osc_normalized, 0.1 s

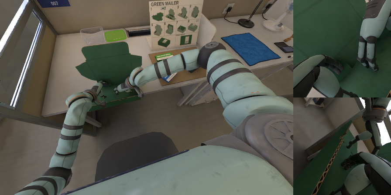R 473 5 14, 21 -2 -98, 16 99 2, 71, tips 11 -3 104, 17 81 105, 3 81 105. L 501 110 34, 25 -20 -95, -92 25 -29, 59, tips 13 -3 105, 17 -75 105, 4 -74 105. Base. Head -16 53. Camera 149 -20 552, 42 -17 -89, -28 -96 5

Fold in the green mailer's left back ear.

[0.000, 0.000, 0.000, 0.000, 0.000, 0.000, -0.71, 0.000, 0.000, 0.000, 0.000, 0.000, 0.000, 0.000, 0.000, 0.000, -0.065, 0.093, 0.013, -0.015, 0.034, -0.019, -0.50, 0.000, 0.000, 0.000, 0.000, 0.000, 0.000, 0.001, -0.010, 0.002, 0.000, 0.000, 0.000, 0.000, 0.000]
